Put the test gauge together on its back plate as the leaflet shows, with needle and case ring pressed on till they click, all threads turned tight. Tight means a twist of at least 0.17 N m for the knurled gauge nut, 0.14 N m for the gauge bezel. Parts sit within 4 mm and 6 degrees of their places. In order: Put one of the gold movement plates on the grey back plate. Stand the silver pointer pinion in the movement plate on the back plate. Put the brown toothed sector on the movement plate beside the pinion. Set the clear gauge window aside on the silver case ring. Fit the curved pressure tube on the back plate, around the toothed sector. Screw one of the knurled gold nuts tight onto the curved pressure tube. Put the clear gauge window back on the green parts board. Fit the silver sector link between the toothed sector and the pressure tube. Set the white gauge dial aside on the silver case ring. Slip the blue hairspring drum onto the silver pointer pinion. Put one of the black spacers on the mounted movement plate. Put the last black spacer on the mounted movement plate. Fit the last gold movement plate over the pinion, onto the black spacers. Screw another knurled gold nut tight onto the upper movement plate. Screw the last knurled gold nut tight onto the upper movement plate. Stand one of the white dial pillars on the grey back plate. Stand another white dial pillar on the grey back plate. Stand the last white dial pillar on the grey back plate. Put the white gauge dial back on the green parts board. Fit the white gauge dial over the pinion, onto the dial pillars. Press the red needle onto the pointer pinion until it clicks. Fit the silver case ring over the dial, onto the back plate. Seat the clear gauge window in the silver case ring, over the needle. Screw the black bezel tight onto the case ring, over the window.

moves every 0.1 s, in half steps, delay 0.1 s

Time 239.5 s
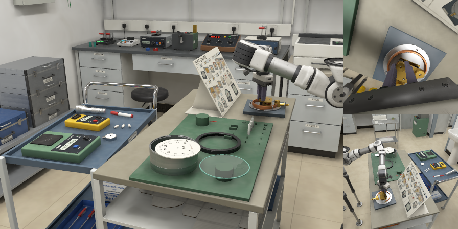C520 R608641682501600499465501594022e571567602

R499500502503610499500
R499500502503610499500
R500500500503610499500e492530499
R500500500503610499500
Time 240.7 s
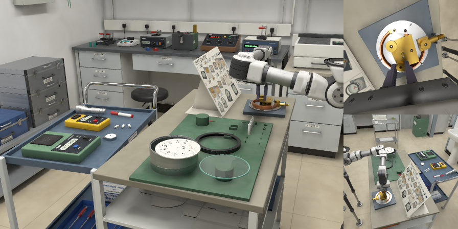C520 R608642683501600499586499448022e568580602

R498502499501610498500
R498502499501610498500
R496502500501610498500
R496502500501612498500
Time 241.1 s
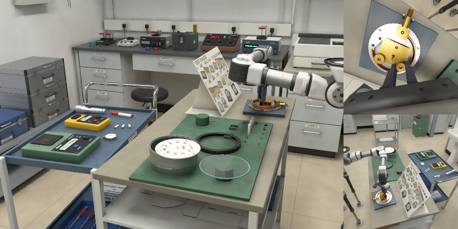C520 R608642683501600500533499406022e567583602

R496502500500612500500
R496502500500610500500
R496502500502610501500
R496502500502610501500
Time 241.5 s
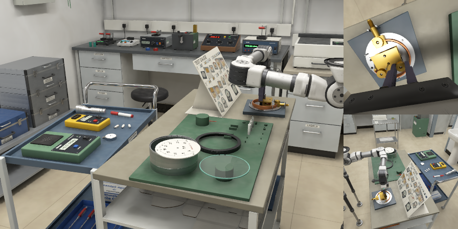C520 R608642682501600499447500415022e567586602

R497502501502610501500
R497502501503610499500
R497502501503610499500
R497502501503608499500
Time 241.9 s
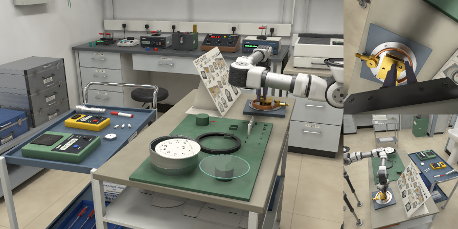C520 R608642682501600499405500468022e567588602

R497502501500576500500
hold
R497502501500506500500
hold
